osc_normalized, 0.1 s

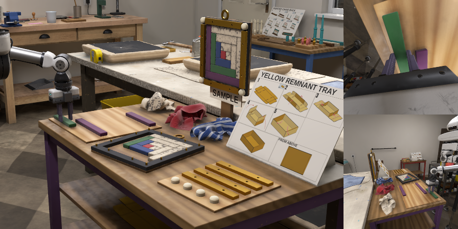R 569 196 33, 1 1 -100, 100 0 1, 31. Base. Camera -234 -1726 642, 54 79 -28, 83 -57 0

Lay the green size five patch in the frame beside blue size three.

[0.006, -0.027, 0.057, 0.000, 0.000, 0.000, 1.00, 0.000, 0.000, 0.000]
